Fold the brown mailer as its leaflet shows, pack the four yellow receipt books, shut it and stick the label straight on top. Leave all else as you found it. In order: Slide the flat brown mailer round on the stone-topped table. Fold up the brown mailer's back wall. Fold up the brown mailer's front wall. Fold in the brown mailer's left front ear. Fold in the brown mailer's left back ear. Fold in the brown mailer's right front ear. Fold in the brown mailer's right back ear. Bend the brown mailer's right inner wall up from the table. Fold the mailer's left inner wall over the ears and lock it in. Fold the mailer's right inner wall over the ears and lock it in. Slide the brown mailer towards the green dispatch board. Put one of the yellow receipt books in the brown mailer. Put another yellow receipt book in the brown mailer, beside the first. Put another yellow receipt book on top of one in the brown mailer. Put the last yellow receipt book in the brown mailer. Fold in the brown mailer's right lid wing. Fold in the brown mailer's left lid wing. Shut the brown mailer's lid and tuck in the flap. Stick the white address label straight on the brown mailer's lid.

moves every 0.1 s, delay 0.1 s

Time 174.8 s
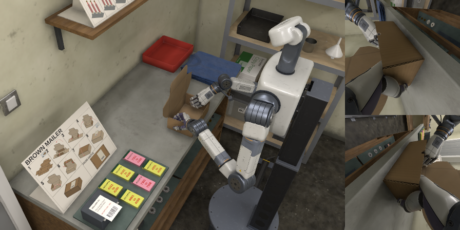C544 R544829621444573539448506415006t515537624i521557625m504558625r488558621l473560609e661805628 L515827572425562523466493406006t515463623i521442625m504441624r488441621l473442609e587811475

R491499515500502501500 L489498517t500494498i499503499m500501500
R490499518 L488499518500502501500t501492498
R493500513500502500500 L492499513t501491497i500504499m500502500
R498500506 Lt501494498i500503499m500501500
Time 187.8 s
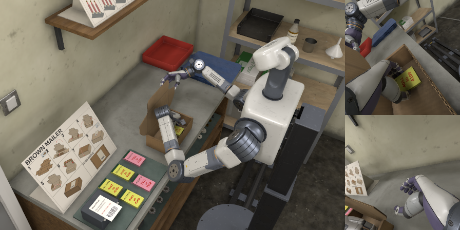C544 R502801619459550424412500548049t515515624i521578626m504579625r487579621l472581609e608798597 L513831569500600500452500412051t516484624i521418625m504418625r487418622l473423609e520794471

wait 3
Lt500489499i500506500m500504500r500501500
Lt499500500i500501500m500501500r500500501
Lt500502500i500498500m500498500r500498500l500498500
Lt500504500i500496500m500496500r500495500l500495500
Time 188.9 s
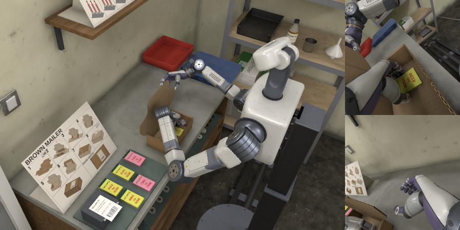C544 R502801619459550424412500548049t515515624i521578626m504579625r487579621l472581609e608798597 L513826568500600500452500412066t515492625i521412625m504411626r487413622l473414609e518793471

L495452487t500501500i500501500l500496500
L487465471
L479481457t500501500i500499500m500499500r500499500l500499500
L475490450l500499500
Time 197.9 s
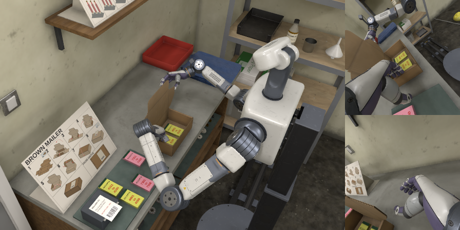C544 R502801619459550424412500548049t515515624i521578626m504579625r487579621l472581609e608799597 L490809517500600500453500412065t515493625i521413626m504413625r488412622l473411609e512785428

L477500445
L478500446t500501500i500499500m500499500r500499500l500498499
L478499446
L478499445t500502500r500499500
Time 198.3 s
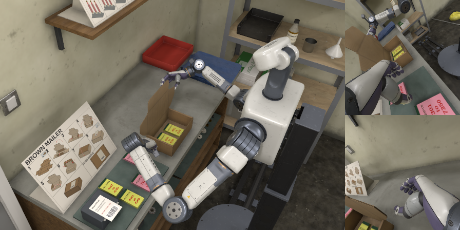C544 R502801619459550424412500548049t515515624i521578626m504579625r487579621l472581609e608799597 L480808496500600500453500412067t515494625i521412626m504412625r488412622l473412609e515779413

L478500446r500499500l499497499
L479503446t500502500i500498500m500498500r500498500l499495499
L480508447
L483518451t500504500i500496500m500496500r500496500l499495498
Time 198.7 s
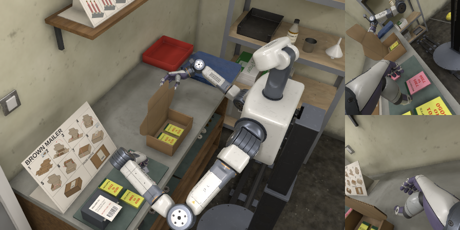C544 R502801619459550424412500548049t515515624i521578626m504579625r487579621l472581609e608799597 L472808478500600500453500412069t515496625i521411626m504411625r488411622l473411609e517773405

L486532457
L491532469
L496520485
hold
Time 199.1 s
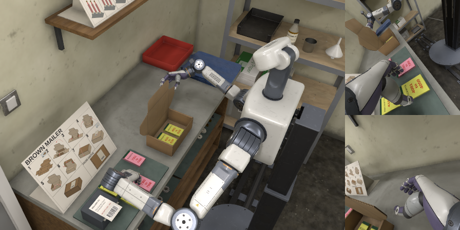C544 R502801619459550424412500548049t515515624i521578626m504579625r487579621l472581609e608799597 L466818461501600500453501412076t515499625i521408626m504408625r488407622l472406607e520772400

L500500501
hold
hold
hold
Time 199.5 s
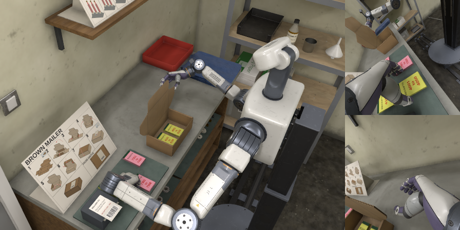C544 R502801619459550424412500548049t515515624i521578626m504579625r487579621l472581609e608799597 L466820460500600500453500412077t515499625i521408626m504407625r488407622l472406607e521772400

L501513501500501500500
L501525502500502501500i500499500r500502500l500501501
L502527502t500494500i500502500m500502500
L500518501t500496500i500504500m500504500r500504500l500503501
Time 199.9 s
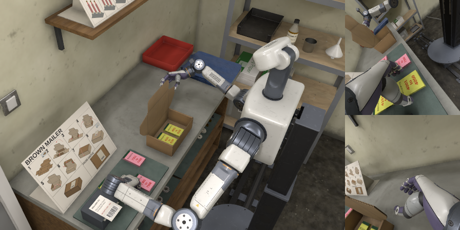C544 R502801619459550424412500548049t515515624i521578626m504579625r487579621l472581609e608799597 L466826460500600500452500412077t515499625i521407626m504407625r488408622l472406607e521774401

L500510500t500496500
L500505499t500497500i500501500m500501500l500502501
Lt500489500i500504500m500503500
Lt500483499i500508500m500505500
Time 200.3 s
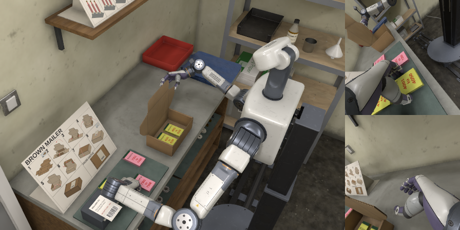C544 R502801619459550424412500548049t515515624i521578626m504579625r487579621l472581609e608799597 L466829460499600500452500413066t515492625i521411626m504411625r488411622l472409609e521775403

Lt500488499i500506500r500505500l500505501
Lt501487498i500510499m500507499r500503500l500502500
Lt500494499i500506500m500505500r500506500l500504500
Lt500499500i500502500m500501500r500499500l500498500
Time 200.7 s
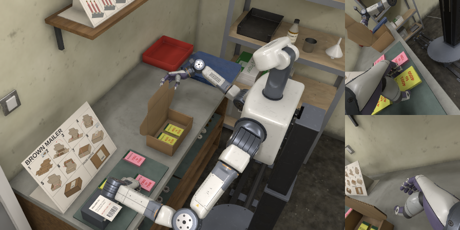C544 R502801619459550424412500548049t515515624i521578626m504579625r487579621l472581609e608799597 L466829460499600500452500413052t515482624i521415625m504415625r488414622l472413609e522775403

Lt499505500i500504500m500504500r500504500l500503500
Lt500501500i500501500m500501500r500501500l500505500
Lt500495500i500503500l500506500
Lt500489499i500505500m500502500r500501500
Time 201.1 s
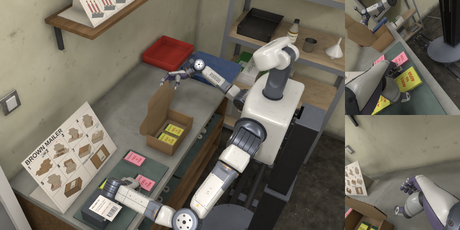C544 R502801619459550424412500548049t515515624i521578626m504579625r487579621l472581609e608799597 L466829460499600500452500413055t515486624i521416625m504416625r488417622l473417609e522775403

Lt501484498i500508500m500504500r500502500
Lt501479496i500512499m500506499r500503500
Lm500507499
Lt501480496i500513499m500508499r500504499l500501500
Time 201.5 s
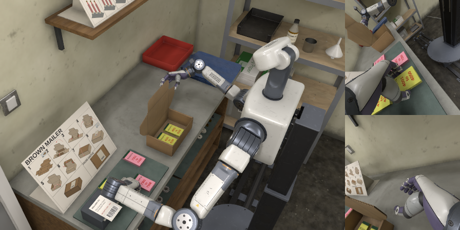C544 R502801619459550424412500548049t515515624i521578626m504579625r487579621l472581609e608799597 L466829460499600500452500413051t516482624i521416625m504416625r487417622l472419609e522775403

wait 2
L500486501
L501470504
L504455514500500500500
L508452526
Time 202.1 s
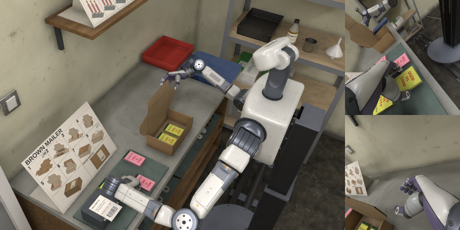C544 R502801619459550424412500548049t515515624i521578626m504579625r487579621l472581609e608799597 L466824461499600500451500413051t516482624i521417625m504417625r487417621l472419609e521774401

L513460540
L516472549
L519485555t499479496
L520491557500499500500
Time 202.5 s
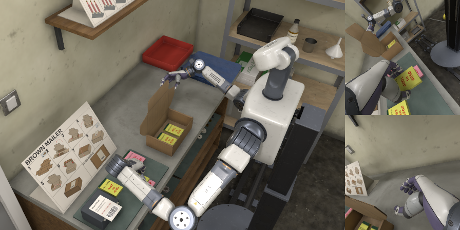C544 R502801619459550424412500548049t515515624i521578626m504579625r487579621l472581609e608799597 L471809474499600500451499413051t516482624i521417625m504417625r487417621l472419609e517773404

L521495558
L522496559
L522497559
L522498558
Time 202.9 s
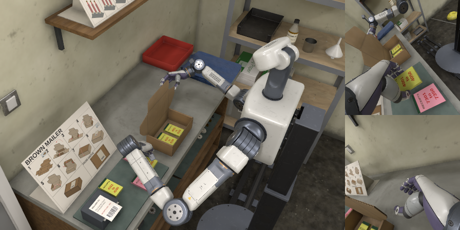C544 R502801619459550424412500548049t515515624i521578626m504579625r487579621l472581609e608799597 L481806500499600499452499412051t515483624i521417625m504417625r487417621l472419609e512780420

L522498558
L522498557501499500500
L523498557
L524498558
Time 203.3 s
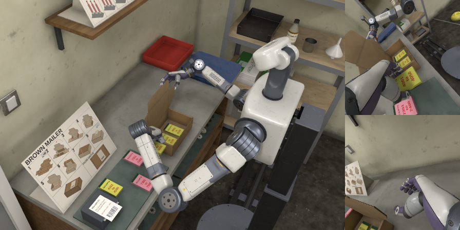C544 R502801619459550424412500548049t515515624i521578626m504579625r487579621l472581609e608799597 L490805522500600499453499412051t515483624i521417625m504417625r487417621l472419609e509785436

L524498557
L524499557e500508550
L525500556
L526501556
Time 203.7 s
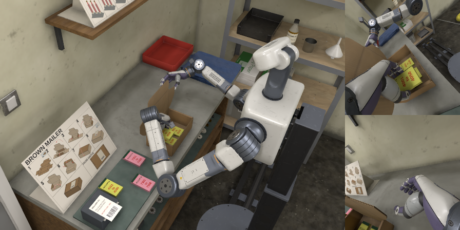C544 R502801619459550424412500548049t515515624i521578626m504579625r487579621l472581609e608799597 L499805541499600500453499412051t515483624i521417625m504417625r487417621l472419609e509787451

L526506554
L525515551
L519529538
L512540523
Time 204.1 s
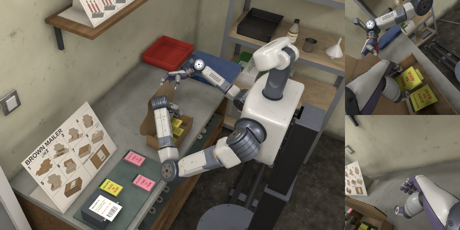C544 R502801619459550424412500548049t515515624i521578626m504579625r487579621l472581609e608799597 L510807562500600499453499412051t515483624i521417625m504417625r487417621l472419609e511788469

L505543509
L501538503
L500530500
L500522500
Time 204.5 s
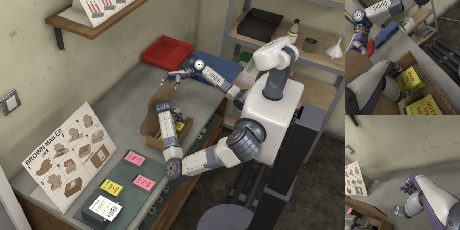C544 R502801619459550424412500548049t515515624i521578626m504579625r487579621l472581609e608799597 L513824569500600500453500412051t515483624i521417625m504417625r487417621l472419609e517793472

L500512500
L500504500
hold
hold
